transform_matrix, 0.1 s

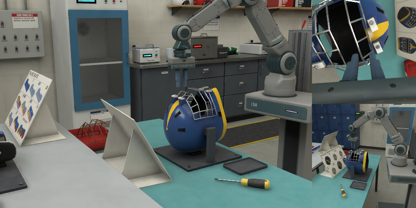R 560 -183 1073, -1 -1 -100, 93 -37 0, 20. Base. Camera 1641 933 1331, -63 -75 -22, -77 64 -1
matrix: 0.367 0.930 -0.005 0.560 0.930 -0.367 -0.006 -0.183 -0.007 -0.003 -1.000 1.073; gripper: 0.020
base: 0.000 0.000 0.000

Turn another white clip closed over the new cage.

matrix: 0.060 0.998 0.001 0.587 0.998 -0.060 -0.005 -0.188 -0.005 0.001 -1.000 1.053
